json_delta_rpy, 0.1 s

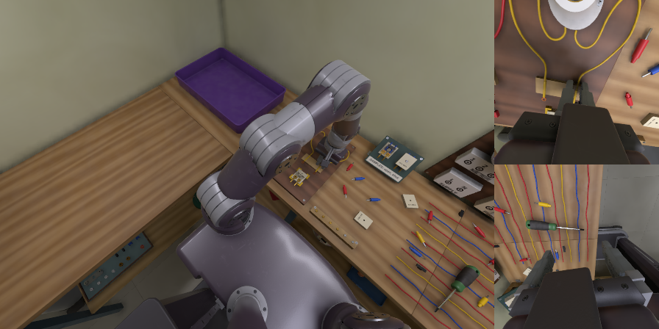R 348 -429 172, 1 0 -100, -99 -13 -1, 94. L 481 117 20, -1 0 -100, 4 -100 0, 16. Base. Camera -12 45 736, 34 34 -88, 71 -70 0

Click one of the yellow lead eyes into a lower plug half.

{}
